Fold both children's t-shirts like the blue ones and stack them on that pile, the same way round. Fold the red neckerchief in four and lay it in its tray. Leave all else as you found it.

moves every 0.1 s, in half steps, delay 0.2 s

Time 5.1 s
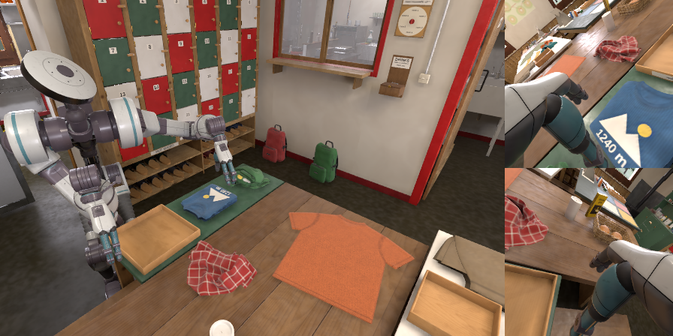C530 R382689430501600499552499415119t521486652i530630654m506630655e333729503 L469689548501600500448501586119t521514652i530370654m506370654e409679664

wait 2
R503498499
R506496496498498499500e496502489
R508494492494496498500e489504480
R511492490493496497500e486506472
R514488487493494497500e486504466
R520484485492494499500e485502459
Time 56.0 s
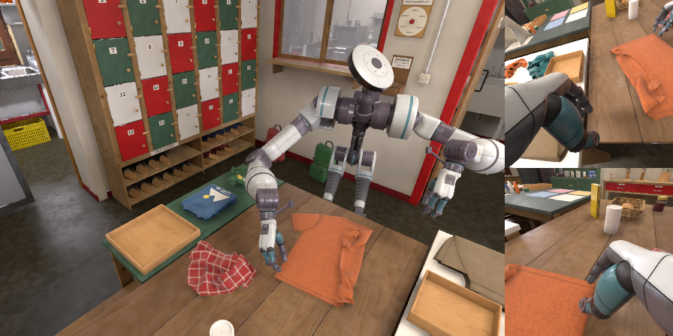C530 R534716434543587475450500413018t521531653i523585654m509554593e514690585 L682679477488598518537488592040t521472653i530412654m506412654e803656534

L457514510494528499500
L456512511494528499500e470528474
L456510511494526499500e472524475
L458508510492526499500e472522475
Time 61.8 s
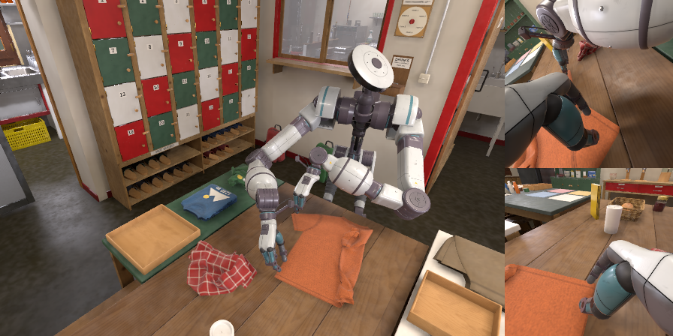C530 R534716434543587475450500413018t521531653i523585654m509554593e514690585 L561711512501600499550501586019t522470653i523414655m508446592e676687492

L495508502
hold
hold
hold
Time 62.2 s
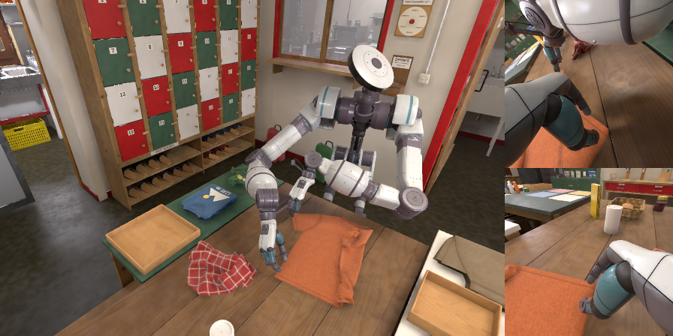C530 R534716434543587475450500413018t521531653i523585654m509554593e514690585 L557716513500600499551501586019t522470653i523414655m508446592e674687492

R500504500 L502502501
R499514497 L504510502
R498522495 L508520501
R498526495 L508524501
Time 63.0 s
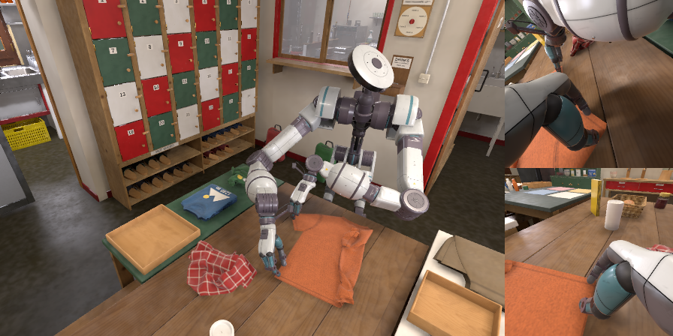C530 R533721433543587475450500413018t521531653i523585654m509554593e515692585 L559721514500600499551501586019t522470653i523414655m508446592e676690493

R503506499 L500508500
R503508497 L500508500
Ri500501500 L500508500
Ri500501501 L500506500
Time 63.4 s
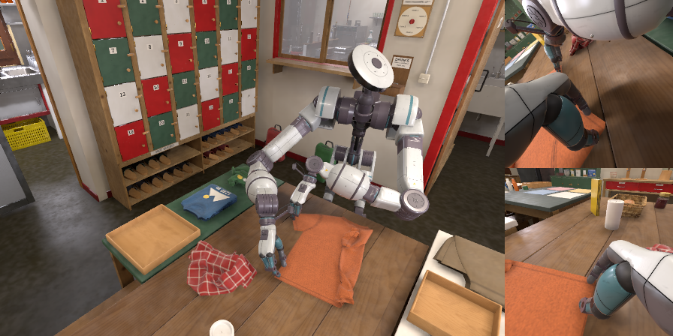C530 R533722433543587475450500413018t521531653i523585654m509554593e516692585 L559722514500600499551501586019t522470653i523414655m508446592e677690493

L500508500
R503508499t500499501
Ri499501500
Li499501500
hold
Ri500501500 Lt500501500m500500501
hold
Rt500503500i500497500 Lt500497500i500504500
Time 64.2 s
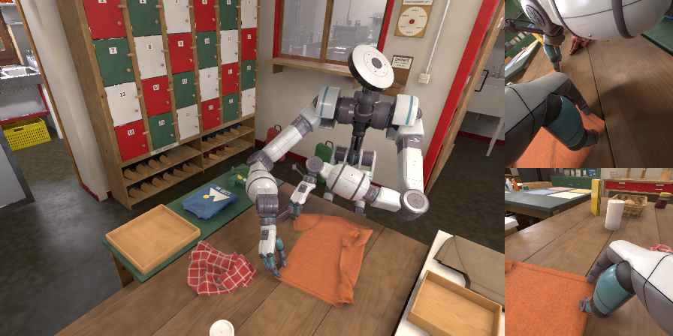C530 R534722433543587475450500413018t522531654i523585655m508554593e516692584 L559722514500600499551501586019t521469653i522414655m508446593e677691494

R502508501t500506500i501494500 Lt500495500i501506500
R504508502 L499508497
R504510502t500506500i501494500 Lt500495500i501507500
R502508501t499506500i500494500 Lt500495500i501506500
R502508501t499506500i500494500 Li501506500
R502510501t499506499i501494500 L501506498t500495500i501507500
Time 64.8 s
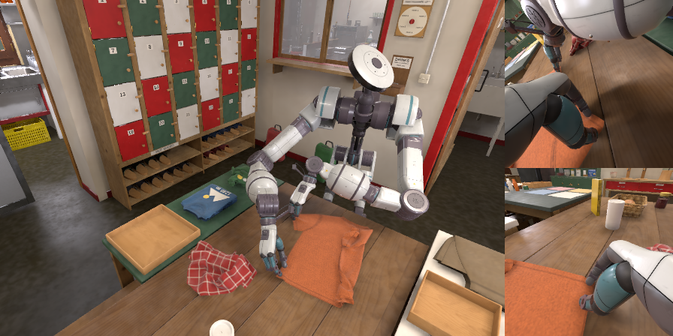C530 R534722433543587475450500413011t523536654i524580655m508554593e516693585 L559722514500600499551501586012t521465653i523419655m508446593e677691494

R501510503t499507499i501494500 Lt500495500i501507500
R501510503t499507499i501494500 L500508500t500495500i501508500
R501508503i500494500 L498508499t500495500i501508500
R502508501t498505500i500494500 Lt500495500i501509499
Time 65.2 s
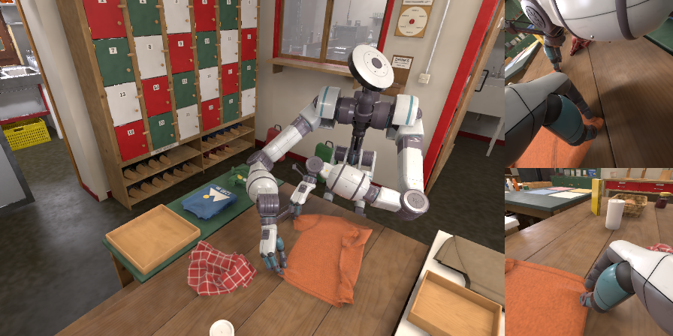C530 R535722434543587475450500413003t523540654i524573655m508554593e516693585 L559722514500600499551501586004t521459653i524425656m508446593e677691493

R502510501t498505500i501494499 Lt500495500i501510498
Rt498505500i501493499 Lt500495500i501509498
Rt498507499 Lt500494499
R500510500t499511496i502489496m500500499 Lt500493499i500502499
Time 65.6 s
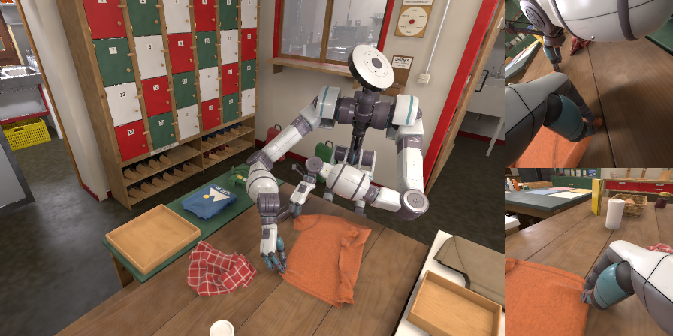C530 R535722434543587475450500413000t523545654i525567656m508554593e516693585 L558722514500600499551501586000t521454654i525433656m508446593e677691494

Rt501526490i505475490m500500496 Lt501488496i502512496m500500498
Rt503538483i507464482 L501508498t503476491i505525490m500501496
Rt503540482i508464481m500500496 Lt505465483i508537482
R502512501i507464481m500500496 Lm500500496
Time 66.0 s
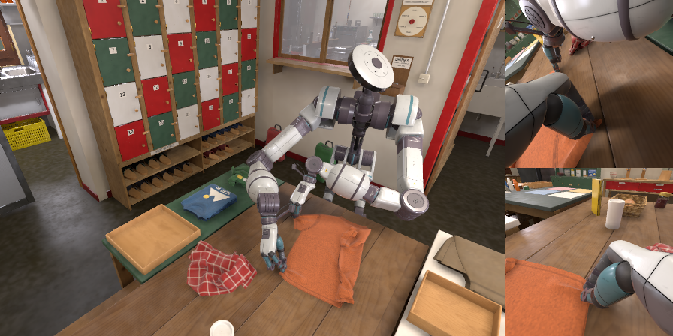C530 R535722434543587475450500413000t523546654i525564655m508554592e516693586 L559722514500600499551501586000t521452654i525434655m508446593e677691494

R500512500m500500496 Lt506467484i507534482m500500496
Rm500500496 Lt506468485m500500496
Rm500500496 Lm500500496
Rm500500496 Lm501500496
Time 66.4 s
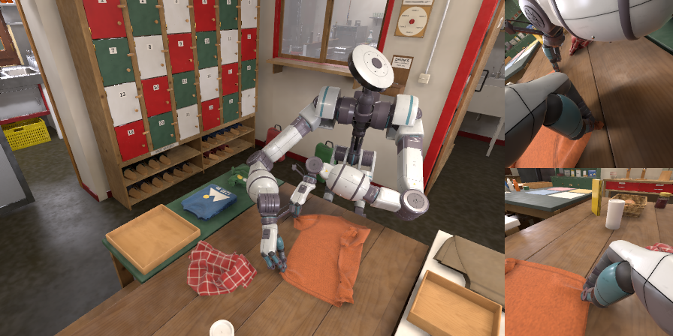C530 R535722435543586475450500413000t523547654i525564655m508554586e516693586 L559722514500600499551501586000t519448652i525438654m508446588e677691494

Rm500500496 Lm501500496
R500510500501500503500 L499502497502500501500m500500496
R500506500502500505500m500501498 L501494498m500499497
R503500499505500509500m500501498 L503482497504500506500
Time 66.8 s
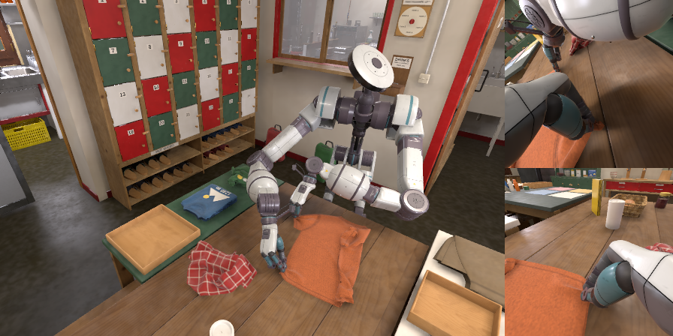C530 R535722435543586475450500413000t523547654i525564655m508554581e516693586 L559722514500600499551501586000t518448652i525438655m509446583e677691494

R505494498508500512500 L507466494507500509500m500498498
R509484495510500517500t503538483i507465482m500501499 L513456490508500512500
R510476491511500520500t502531488i505471487m500501499 L519448486507500514500e536490487
R513474490513500521500t501527490i504475489 L527448483509500515500e548490486
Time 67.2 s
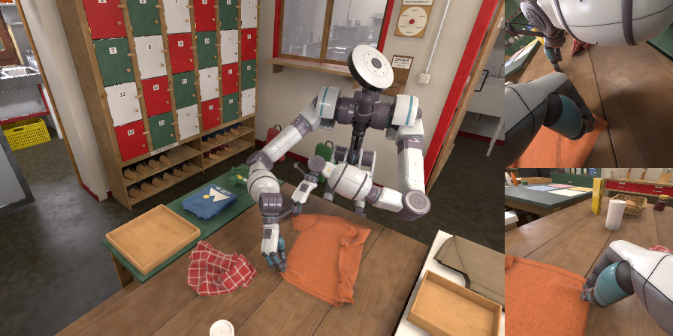C530 R535721435539590478450500413000t523547654i525564655m508555579e515692584 L559719513496600502551500586000t518448652i526438655m509445579e680691493

R516476489513500521500t501524491i504478491 L533448479509500515500t505488496i502512495m500500501e554492486
R518480488513500521500t501528489i504475489 L541454476509500515500m500501503e563496490
R521482487513500521500 L545456471509500515500t505480493i503519492m500501504e569496492
R522480485513500521500 L548460469509500515500t507468486i507532484m500500501e576496496
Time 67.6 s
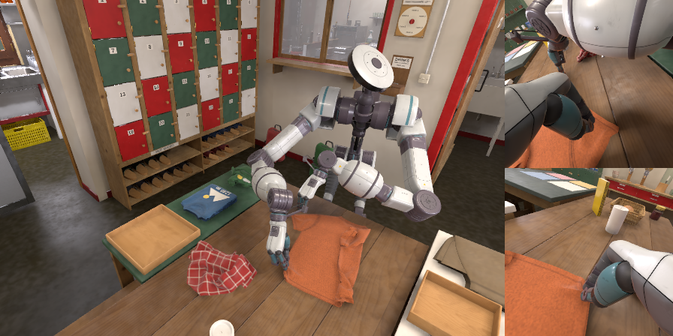C530 R537717433525596485450500413000t523547654i526564655m508556578e516687577 L564708510486599508551501586000t518449652i525437655m509444579e689689490

R522484483513500521500t502531488i505471487 L553464468509500515500t505476489i504525488m500500497e581498498
R525486482513500521500t501528490i504475489 L558470466509500515500t503484493i500517492e588498503
R528488481513498521500t502531488i505471487 L562476463512500514500t504492496i502510496m500499497e593500507
R528490481513498521500t502528489i505475489 L562480461511500516500t503500499i500502499m500499497e597498513
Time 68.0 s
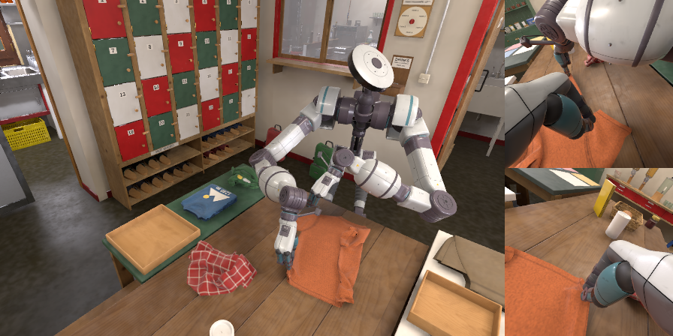C530 R541713431511599494450500414000t523547654i526564655m508556578e520682568 L574699504475596513550501586000t517447652i526437655m509445580e705689489

R528496481513500521500i505474489 L562486461509500515500t502504500i495497501m500499499e601498517
R530496480513500521500t501523492i504479492 L565492460509500515500m500501503e603496523
R528498481512500523500 L565500460509500515500m500501506e604496527
R528500481512500523500t501525491i504478491 L565506460509500515500m500501506e603496534
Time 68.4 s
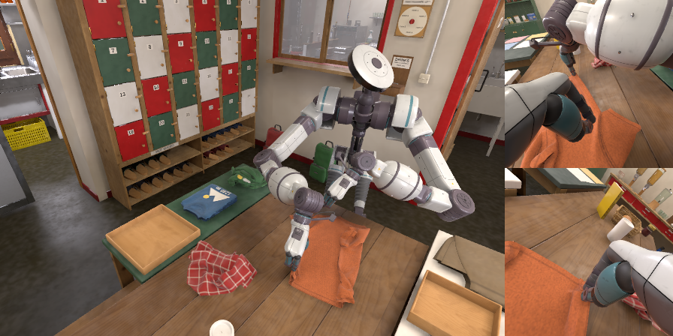C530 R546711427496600503450500413000t522547654i525564655m508556578e525677558 L586694497465592520550501586000t517449651i527437655m509444577e725688492

R527504483513500521500t501523492i504480492 L562512463509500515500m500501504e599494538
R525506482513500521500 L559518464511498516500m500500503
R524510484513500521500t501522493i503481493 L556524465511498516500m500500502
R524512484513500521500t501525491i504477491m500500501 L553530468509500515500
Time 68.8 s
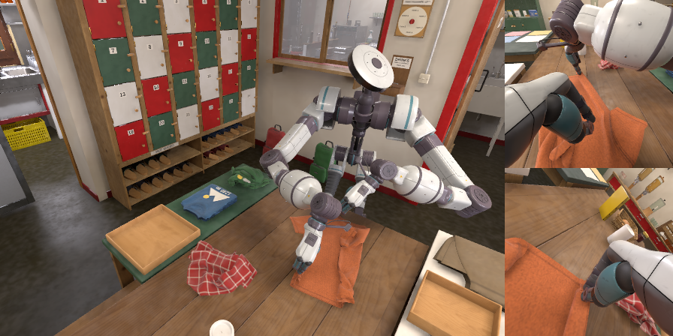C530 R551711424481597512450500413000t522547655i525564655m508556578e533672548 L599694489456586525550500586000t518450651i527435655m509445583e746687498

R523516486513500521500t501522492i503480492 L549534471509500515500
R521516487511500520500t502523492i504479492 L544540473508500517500t502499500
R518518488513500521500t502523492i500481492 L538544477508500517500
R513520490512500523500t506517494i496490495 L530548480509500515500
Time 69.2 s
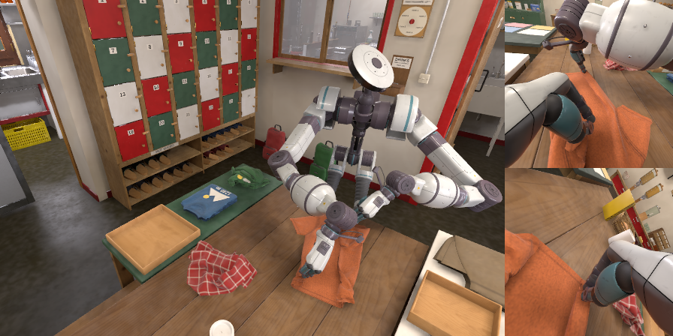C530 R555713421468593520450501414000t522547655i526564655m508556578e542670540 L609699483448580530550500587000t518450651i527435655m509445585e763686507

R512522492510500522500t510520493i502483492 L524550484509498515500e537498531
R509522493511498520500t512523491i504480490 L518550488509498515500
R509520495511498516500t512525489i504477487 L511546494508500512500
R503514497508500512500t512528487i504476486 L507534499505500509500
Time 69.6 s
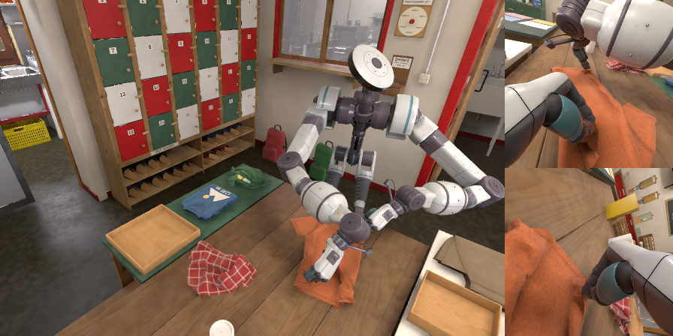C530 R558717419453584528449501414000t513557651i528555652m508556579e552668533 L617709478439571535550500587000t518450651i527435655m509445585e773686515

R502510501503500508500t513529486i505476485 L503522497502500505500t503495500i501506498
Ri504480488 L500510500501500503500t504482495i503519492
R500502500t512525488i504481488 Lt506471488i505531484m500500499
Lt506468485i502533482m500500497
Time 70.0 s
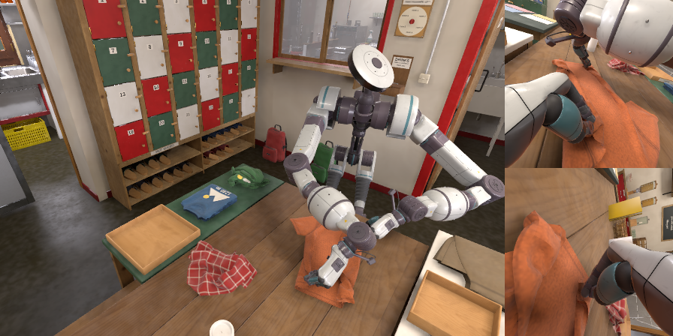C530 R559720419445577533449501414000t513561649i528548649m508557579e558668530 L618717477434565538550500587000t518450651i527436655m509445585e776687518

R500500500502500501500 Lt507476489i498522488m500500496
Li503522487
Li505522487m500500496
hold
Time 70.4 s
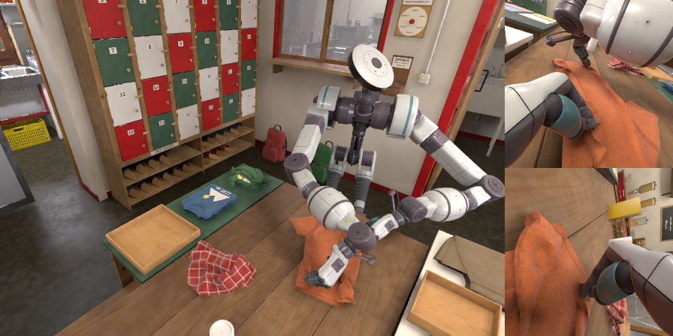C530 R558720419445577533450501414000t513561649i528548649m508557579e558668530 L618717478434565538550500587000t514438647i528448650m509445584e776687519

hold
R501500498t511517493i502489494m500499502 Lt511486494i503513493m500501500
R503500497t509495501i498513504m500496505 Lt509507502i499490502m500500502
R505500498t506474504i495533506m500498511 Lt505525505i495466507m500501506
R505500498i494538506m500499512 Lt506530506i495467506m500501511
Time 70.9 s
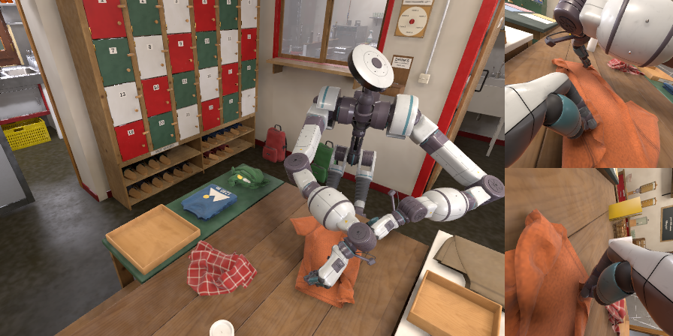C530 R558720419445577533450501414000t513561649i528548649m508557579e558668530 L618717478434565538550500587000t513438648i528450650m509444581e776687518

R503500497t505473504i495535506 Lt506529506i496472505
R503500497t506483502i497518502m500500504 Lt506517502i498485500
R503500497m500500502 Lm500500502
R503500497
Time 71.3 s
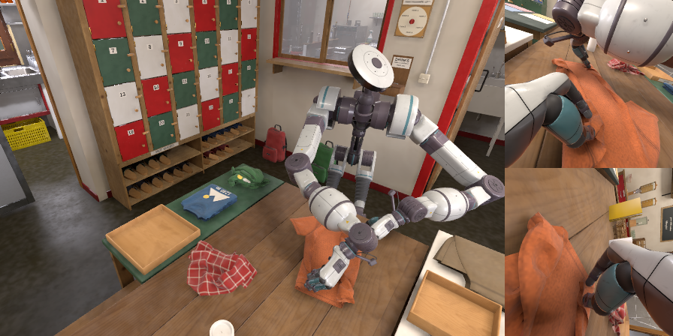C530 R559720418445577533450501414010t518538652i523582655m508554591e559668530 L618717477434565538550500587012t518465653i523419655m509445591e776687518

R499498502
R493496506 L500496500
R495492502e491492501 L500490500
R503488497e500488496 L500484500
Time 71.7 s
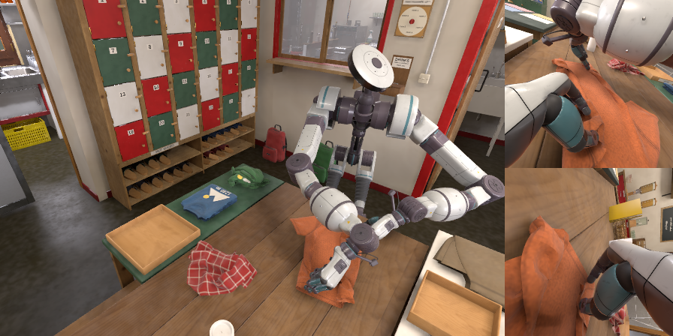C530 R560720418445577533450501414021t521529653i522587655m509554593e560668529 L618717477434565538550500587021t521471653i523413655m509445592e776687519

R512482492e508488492 L500482500
R514480493e508488492 L501478498
R509476495 L500476500
R503474497 L500476500
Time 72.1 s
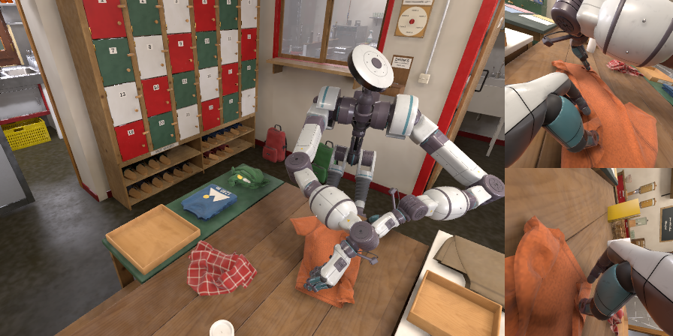C530 R560718418445576533450501414021t521529653i522587655m509554593e559666529 L618715477434565538550500587021t521471653i523413655m509445592e776686518

R498472499496500494500 L499478502498500495500
R495468502491500485500 L499476502493500486500
R484466506489500480500 L497472503488500482500
R479464508487500479500 L495472507487500479500
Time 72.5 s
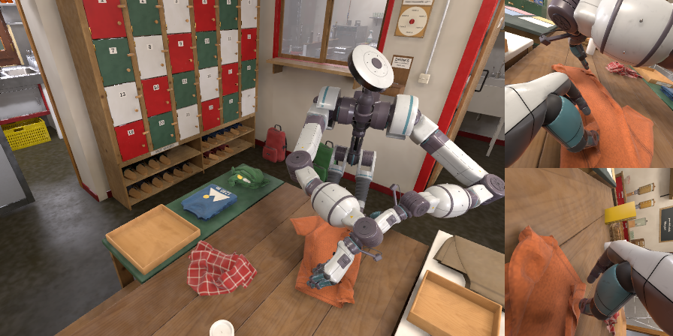C530 R562713417445577533450501414021t521529653i522587655m509554593e559664528 L618710477434565538550500587021t521471653i523413655m509445592e776684517

R474464510487502479500 L497472507487500479500
R471462512487502479500 L499474508490500478500
R468462513487500479500 L497474507490502478500
R467462516489500480500e446496535 L494474508487502479500
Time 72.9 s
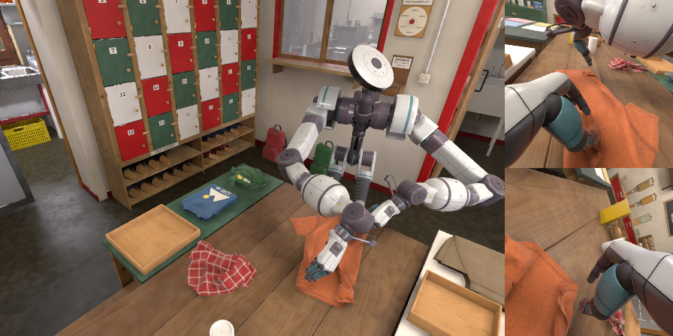C530 R559706418456586526450500413021t521529653i522587655m509554593e548664533 L618705478443576532550500587021t521471653i523413655m509445592e772683512

R466464518489500480500 L496476509487500479500
R467466521487500479500 L496480509487500479500
R470474524487500479500 L494484508490502478500
R471478527487502479500 L493486510490502478500
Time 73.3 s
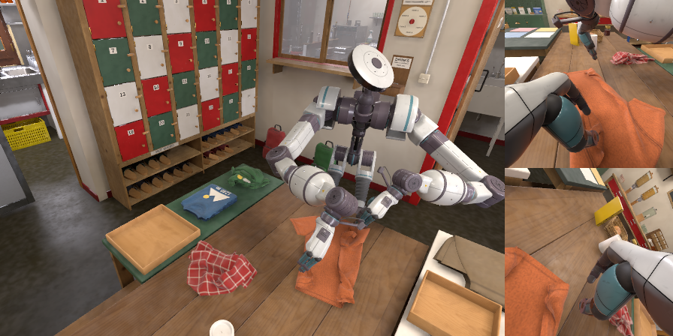C530 R552697421471594517450500413021t521529653i522587655m509554593e537663541 L618699480457587524550500587021t521471653i523413655m509445592e766680506

R475482528492500483500 L492490508490500483500
R478484530496496489500 L492492508492500488500e473490477
R481486533498494495500 L494494508495500491500
R481486535500494496500 L494494508495500491500
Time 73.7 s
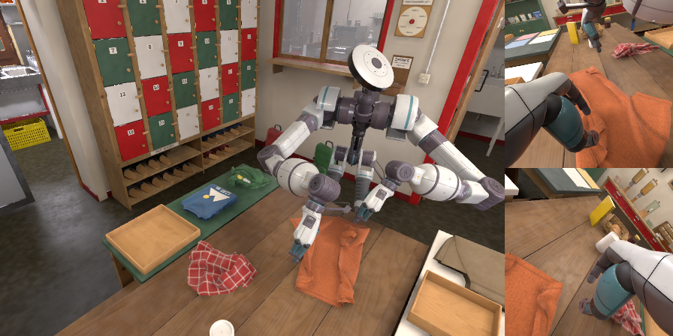C530 R547693425484598509450499414021t521529653i522587655m509554593e528667550 L618697481469593518550500586021t521471653i523413655m509445592e759679500

R476488540500494496500 L492494508497500492500
R473488543500494496500e462498542 L490494509497500492500
R473490547500494496500e460498548 L489496510495502491500
R472488549498494495500 L489494510495502491500
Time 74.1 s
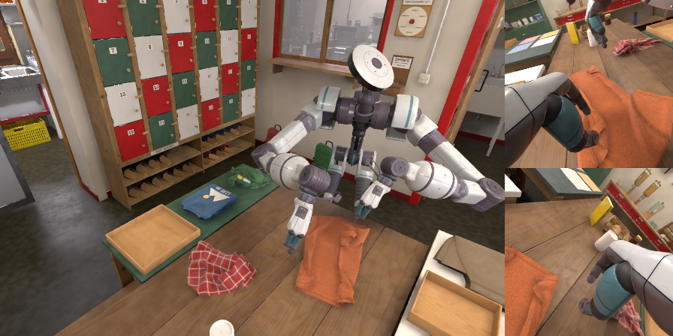C530 R543689433488599506454500411021t521529653i522587655m509554593e521668557 L616695483475596514550500587021t521471653i523413655m509445592e754678497

R472490551500494496500 L490494509495500491500
R470490555500494496500 L487496510497500492500
R468490558500494496500 L487496510497500492500
R467490562500494496500 L486496512495500491500
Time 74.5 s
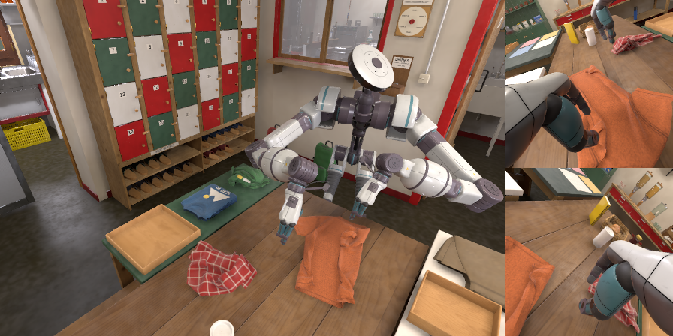C530 R537687444490599504458500409021t521529653i522587655m509554593e512668568 L614694485481598511550500586021t521471653i523413655m509445592e748677494

R468492565500492496500 L486496512495500491500
R469492567498492495500e460494572 L484498511495500491500
R467494571498494495500 L484496511494500493500
R465492572501494494500 L484498513494500493500
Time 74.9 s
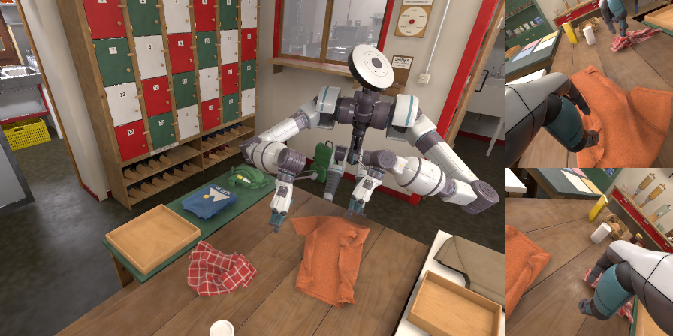C530 R530685456492600503463500407021t521529653i522587655m509554593e504669581 L612694487487599508550500586021t521471653i523413655m509445592e742677491

R466494575501494494500 L483498514497500492500
R464494578500494496500 L482498512497500492500
R464498583500494496500 L480498511495500491500
R464496585500494496500 L481498514495500491500
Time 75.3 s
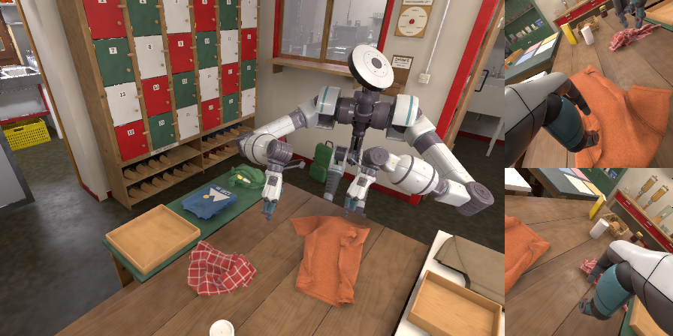C530 R524684472496600501467500406021t521529653i522587655m509554593e497668599 L609693489492600505550500587021t521471653i523413655m509445592e734677488

R468498580500494496500 L481498514496500494500
R471500572500494496500e478468591 L484498511496500494500
R478500556500496496500 L488500508496500494500
R484498537 L491502505e483492493
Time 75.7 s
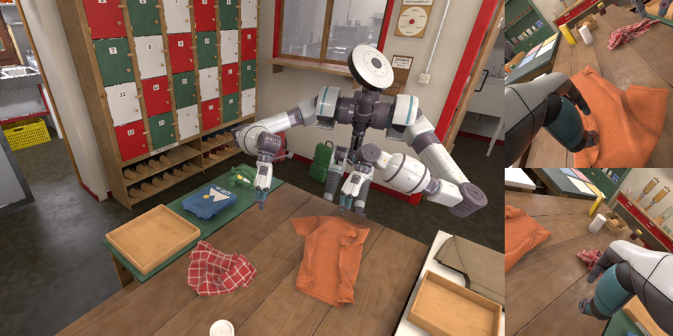C530 R517683487498600500471499404021t521529653i522587655m509554593e491664619 L605693491496600502550500587021t521471653i523413655m509445592e726677486

R493500517
R498500506
L500500500
hold
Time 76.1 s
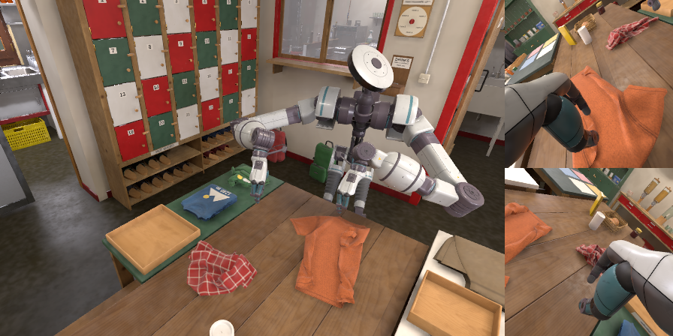C530 R513683497500600499473499404021t521529653i522587655m509554593e489660630 L603693493499600500550500587021t521471653i523413655m509445592e722676484

hold
hold
Li500499500
Lt500506502i500491502m499499506
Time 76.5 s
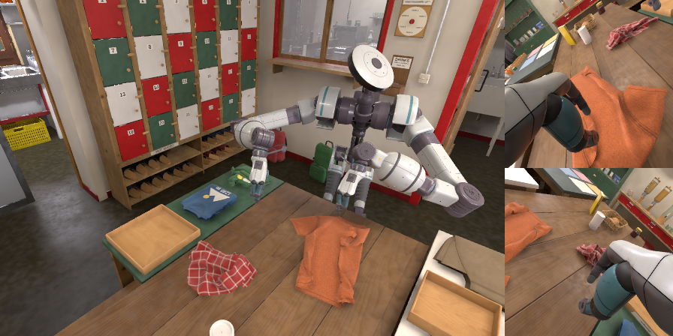C530 R513683498500600500473499404021t521529653i522587655m509554593e489660630 L603693493499600500550500587021t521471653i523413655m509445592e722676484

Lt500520503i500477502m498492531
Lt500532501i504469501m497462555
Lt501534498i506469497m497433553
Lt501525496i507479497m497440530
Lt500513497i504489497m502466507
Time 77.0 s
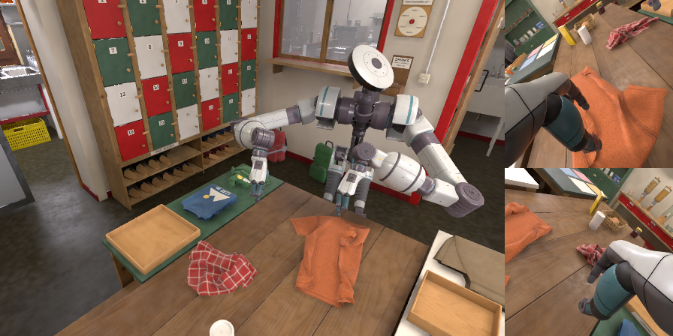C530 R513683498500600500473500404021t521529653i522587655m509554593e489660630 L603693493499600500550500587042t521483656i523398657m508443612e722676484

Lm501482500
hold
Lt500499500i500505501m500503500
L493500501t500496501i500509501m500511499
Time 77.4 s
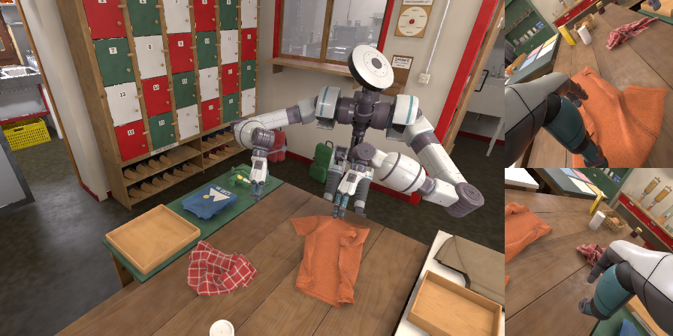C530 R513683498500600500473500404021t521529653i522587655m509554593e489660630 L603693493499600500550500587119t521513652i530371653m506377655e722676484

L482500505t500492501i500512501
L467502512t500490501i500511500m500508500
L453502517501498498500t500489500i500510500m500508500
L441504520t500489500i500510500m500510500
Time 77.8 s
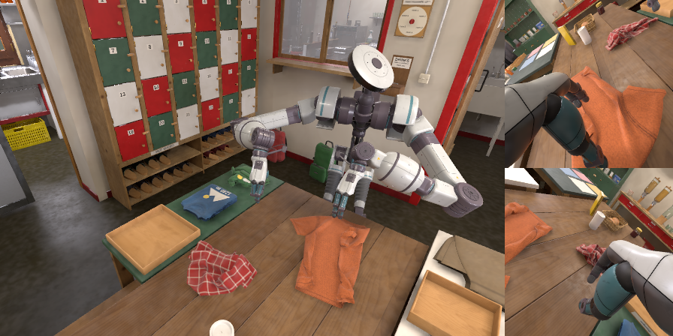C530 R513683498500600500473500404021t521529653i522587655m509554593e489660630 L602693493499600500550500587108t522509653i530380655m506382654e720676484

L436506522498498499500t500489500i500511500m500511500
L436510522t500489500i500511500m500511500e428504500
L440510522500498500500t500489500i500511500m500511500e434502502
L444510519500498500500t500489500i500511500m500511500e439504504
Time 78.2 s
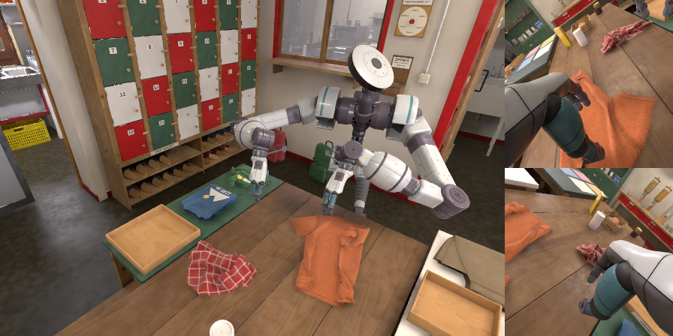C530 R513683498500600500473500404021t521529653i522587655m509554593e489660630 L590694497500600500549500587083t522496653i530393654m506392654e706678484

L446514518499498502500t500489500i500511500m500512500e444508509
L451516518499496502500t500490500i500505500m500505500e450508509
L455516518t500490500i500505500m500504500
L459518515500498500500t500499500
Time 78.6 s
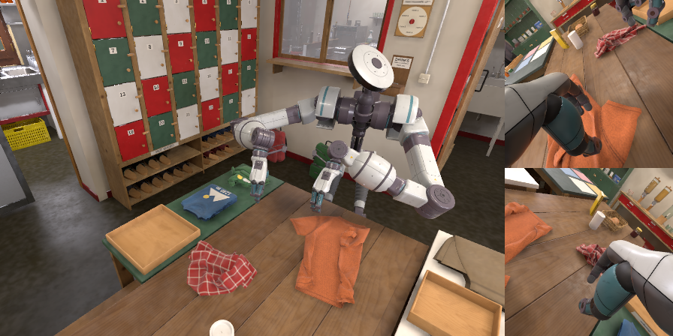C530 R513683498500600500473500404021t521529653i522587655m509554593e489660630 L578696501500600500548499588055t522482653i529407655m506406654e692679485

L462520512500498500500t501489498i500511498m500507499
L467520510t499500500i500501500m500502500
L472522510500498500500t500499500i501500500
L476522509500498500500t499502501i500495501
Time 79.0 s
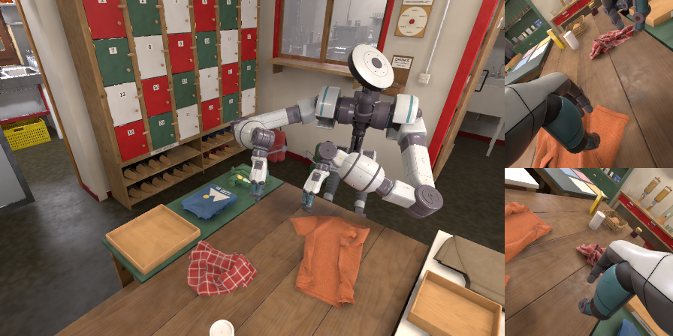C530 R513683498500600500473500404021t521529653i522587655m509554593e489660630 L569700505500600501546499589042t522475653i529413654m506411654e683681487

L480522507e482504505
L484522506499498502500t500499500e489496500
L489522504499498502500e495490496
L495524502500498500500e501488494
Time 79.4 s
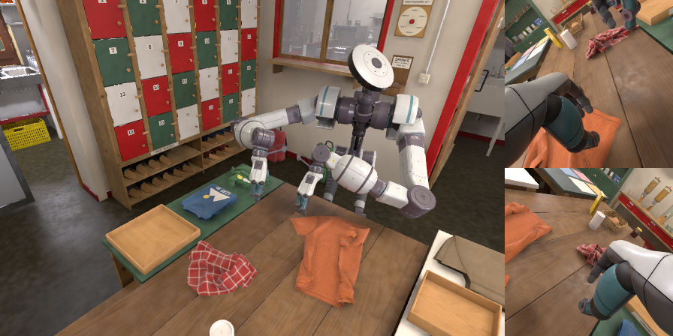C530 R513683498500600500473500404021t521529653i522587655m509554593e489660630 L564705506501600501545499590041t521473653i530412654m506412654e678683489

L500526500500498500500e505490493
L500530500e507500499
L500534500e507510503
L500534500
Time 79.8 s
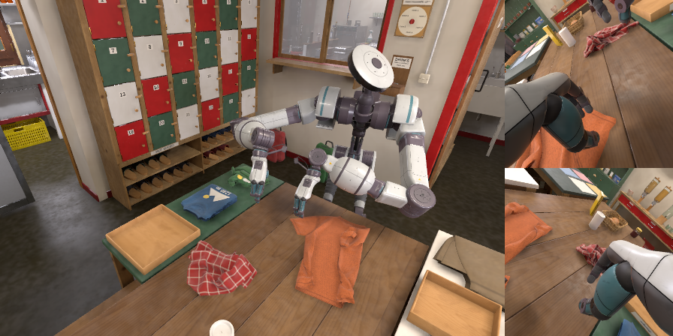C530 R513683498500600500473499404021t521529653i522587655m509554593e489660630 L562710507501600500543499590040t521472653i529412654m506412654e678681488

L502530501
R500500500 L500520500
L500514500
hold
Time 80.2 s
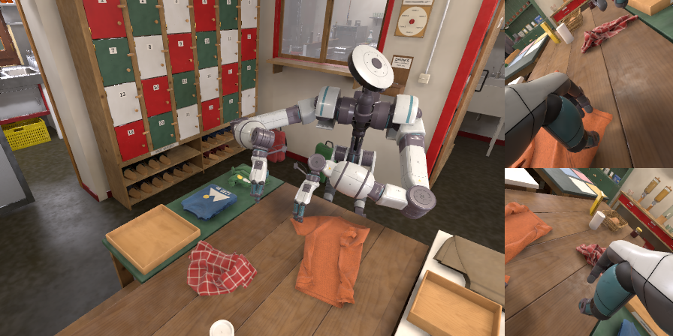C530 R513683498500600500473500404021t521529653i522587655m509554593e489660630 L562717507501600500543499590040t521472653i529412654m506412654e679683489

hold
hold
L500504500
L500508500
